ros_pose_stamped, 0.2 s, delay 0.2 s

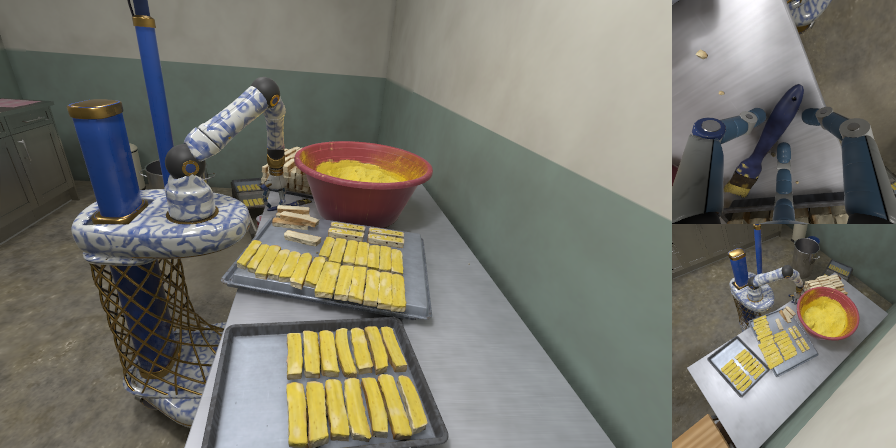R 285 380 837, 0 0 -100, -54 84 0, 48, tips 0 -32 147, 27 16 146, -28 16 147. Base. Camera 455 -985 1489, 7 88 -47, 100 -4 7
pose: {position: {x: 0.2846, y: 0.3803, z: 0.8375}, orientation: {x: -0.284, y: 0.959, z: -0.002, w: 0.001}}
gripper: {position: 0.0477}
thumb: {thumb_x: 0.0000, thumb_y: -0.0321, thumb_z: 0.1468}
index: {index_x: 0.0272, index_y: 0.0160, index_z: 0.1463}
middle: {middle_x: -0.0276, middle_y: 0.0159, middle_z: 0.1468}
base: {forward: 0.0000, left: 0.0000, turn_left: 0.000}

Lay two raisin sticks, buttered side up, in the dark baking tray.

pose: {position: {x: 0.2812, y: 0.3741, z: 0.8759}, orientation: {x: -0.320, y: 0.947, z: 0.001, w: 0.009}}
gripper: {position: 0.0476}
thumb: {thumb_x: 0.0000, thumb_y: -0.0317, thumb_z: 0.1467}
index: {index_x: 0.0268, index_y: 0.0163, index_z: 0.1466}
middle: {middle_x: -0.0274, middle_y: 0.0162, middle_z: 0.1470}
base: {forward: 0.0000, left: 0.0001, turn_left: 0.000}
